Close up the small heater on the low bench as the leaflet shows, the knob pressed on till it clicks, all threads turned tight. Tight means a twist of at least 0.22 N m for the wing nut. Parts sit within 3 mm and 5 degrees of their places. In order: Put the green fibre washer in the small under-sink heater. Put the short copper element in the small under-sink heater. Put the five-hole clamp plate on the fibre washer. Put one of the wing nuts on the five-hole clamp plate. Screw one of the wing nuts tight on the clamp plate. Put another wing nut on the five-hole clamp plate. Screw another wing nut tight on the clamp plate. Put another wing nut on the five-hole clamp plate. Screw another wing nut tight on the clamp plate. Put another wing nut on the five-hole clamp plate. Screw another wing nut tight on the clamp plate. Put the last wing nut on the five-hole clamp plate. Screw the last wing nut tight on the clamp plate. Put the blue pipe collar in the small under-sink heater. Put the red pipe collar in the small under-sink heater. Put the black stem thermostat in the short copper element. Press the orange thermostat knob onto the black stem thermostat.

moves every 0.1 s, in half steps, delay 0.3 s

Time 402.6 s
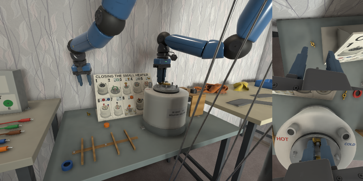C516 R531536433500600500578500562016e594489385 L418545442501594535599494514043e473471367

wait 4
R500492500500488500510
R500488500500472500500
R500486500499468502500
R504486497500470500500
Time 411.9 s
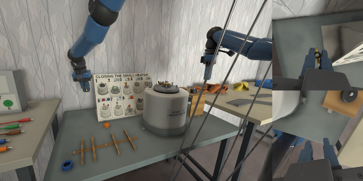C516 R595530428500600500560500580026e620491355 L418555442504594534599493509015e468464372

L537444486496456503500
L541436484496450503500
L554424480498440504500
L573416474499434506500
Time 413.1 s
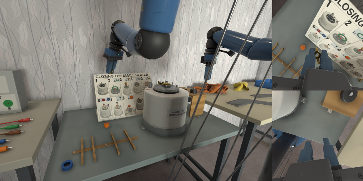C516 R596530428500600500560500580026e620491355 L461524428472594520558500582015e508490345

L624512465
L624512465
R500500500 L624512465
L621512466
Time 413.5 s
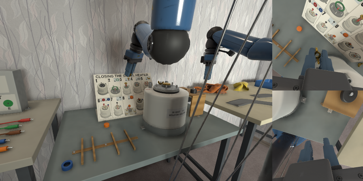C516 R596530428500600500560500580026e620491355 L491527419472594520557500582015e516492329

L618510467
L610512469
L583516477
L551518487
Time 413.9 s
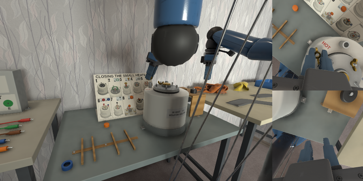C516 R596530428500600500560500580026e620491355 L514528412471594520557500582015e515493325

L523512495
hold
hold
hold
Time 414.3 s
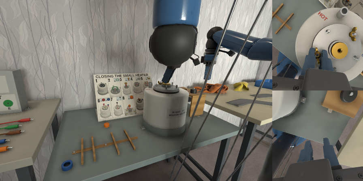C516 R596530428500600500560500580026e620491355 L533532407472594520558500582015e515493325

L500502500
L502504501
L502508501
L500510500
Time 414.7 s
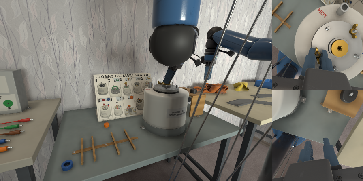C516 R596530428500600500560500580026e620491355 L533532407472594520558500582015e515493325

L500510500
L500506500
L499504502
hold
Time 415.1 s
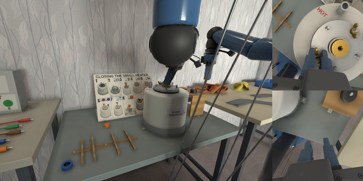C516 R596530428500600500560500580026e620491355 L533533407472594520558500582015e515493325

L499500497
hold
L501500498
L503500499
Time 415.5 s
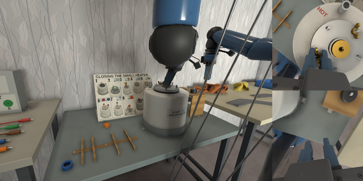C516 R596530428500600500560500580026e620491355 L533535407472594520558500582015e515493325

L502500501
L502504501
L500508500
L500510500
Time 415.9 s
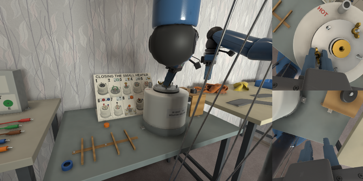C516 R596530428500600500560500580026e620491355 L533535407472594520558500582015e515493325

L500510500
L500510500
L500510500
hold
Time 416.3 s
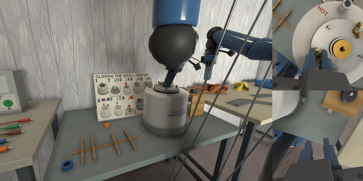C516 R596530428500600500560500580026e620491355 L533536407472594520558500582015e515493325

L500508500
hold
hold
L499500502
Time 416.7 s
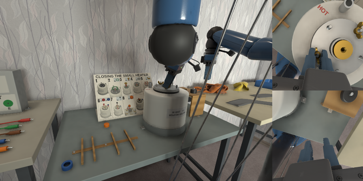C516 R596530428500600500560500580026e620491355 L533537407472594520558500582014e515492325

hold
hold
hold
L500500500
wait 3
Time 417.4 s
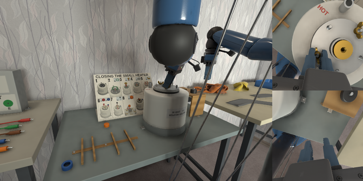C516 R596530428500600500560500580026e620491355 L533537407472594520558500582014e515493324

L500500500500500500512
hold
hold
hold
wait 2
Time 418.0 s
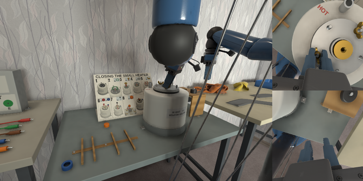C516 R596530428500600500560500580026e620491355 L533537407472594520558500582014e515492324

L500500500500500500508
L501500498495500493500
L499502497487500482500
L499500497484500475500
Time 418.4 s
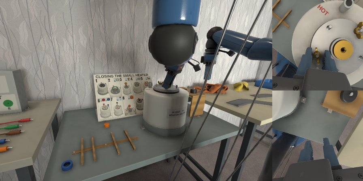C516 R596530428500600500560500580026e620491355 L533537407472594520558500582033e515492324

L499496497482500474500
L497492496481500476500
L500492496483500477500
L515496485490496485500
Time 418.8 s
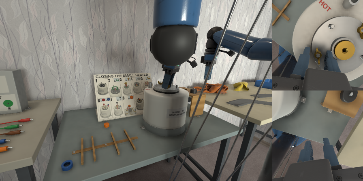C516 R596530428500600500560500580026e620491355 L533538406486598510558500582034e515493326

L532498474497492494500
L523498467498492499500
L499500465500490500500
L482500470500490500500
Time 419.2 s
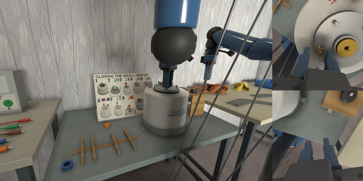C516 R596530428500600500560500580026e620491355 L536536403500600500555500583034e516493327

L473502474500490500500
L459500496500490500500
L447500519499490502500
L452500529499490502500
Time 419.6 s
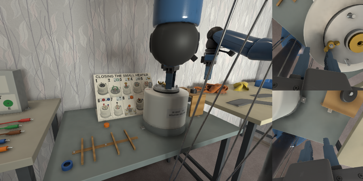C516 R596530428500600500560500580026e620491355 L535536398500600500550500587035e514492322

L469500528500490500500
L496500537500490500500
L522498546500490500500
L538498527502490501500
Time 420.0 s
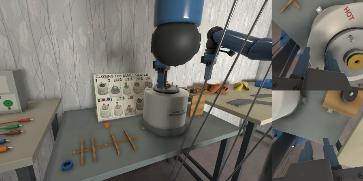C516 R596530428500600500560500580026e620491355 L525536401500600500543500590034e515492323

L547500498502490501500
L552500480500490500500
L552500476500492500500
L531498472500492500500
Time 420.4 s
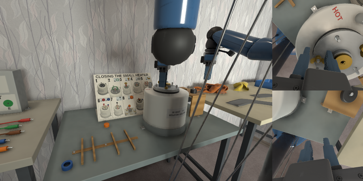C516 R595530428500600500560500580026e620491355 L532536407500600500535500594034e516492329

L507498467501490498500
L489500466501490498500
L481502469498490499500
L461502483497490501500
